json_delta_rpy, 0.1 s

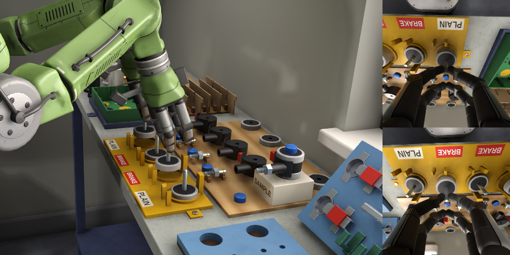R 370 -51 74, 32 0 -95, 1 100 0, 3, tips 18 -9 147, 18 11 147, -18 5 146, -18 -7 146. L 374 120 75, 29 -1 -96, 1 100 -1, 3, tips 18 9 147, 18 -10 147, -18 -6 146, -18 6 146. Base. Camera 60 -878 442, 35 86 -36, 93 -36 5

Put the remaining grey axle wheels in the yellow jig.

{"right": {"position": {"x": 0.1, "y": 0.0, "z": -4.5}, "grip": 0.00}, "left": {"position": {"x": 0.2, "y": 0.3, "z": -4.1}, "grip": 0.00}}
